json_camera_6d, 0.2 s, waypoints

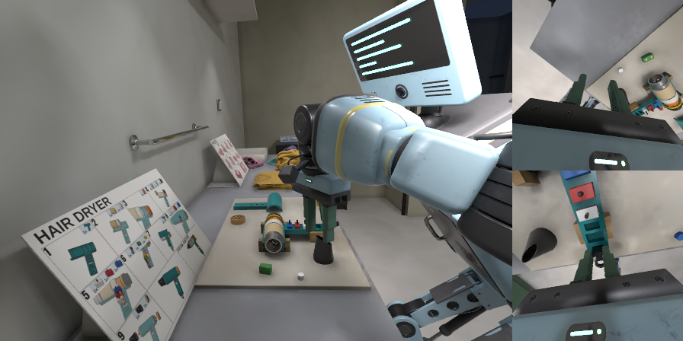R 215 151 806, 16 97 18, 9 -19 98, 19. L 124 118 506, 6 97 24, -47 -18 87, 41. Base. Camera 424, -5 -97 -23
{"right": {"position": [0.215, 0.151, 0.806], "rotation": [-0.983, 0.141, 0.114, 0.086, -0.194, 0.977], "gripper": 0.019}, "left": {"position": [0.124, 0.118, 0.506], "rotation": [-0.882, 0.165, -0.441, -0.467, -0.181, 0.866], "gripper": 0.041}, "base": [0.000, 0.000, 0.000]}

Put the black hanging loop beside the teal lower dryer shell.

{"right": {"position": [0.215, 0.153, 0.808], "rotation": [-0.983, 0.141, 0.114, 0.086, -0.194, 0.977], "gripper": 0.014}, "left": {"position": [0.124, 0.118, 0.506], "rotation": [-0.882, 0.165, -0.441, -0.466, -0.181, 0.866], "gripper": 0.041}, "base": [0.000, 0.000, 0.000]}
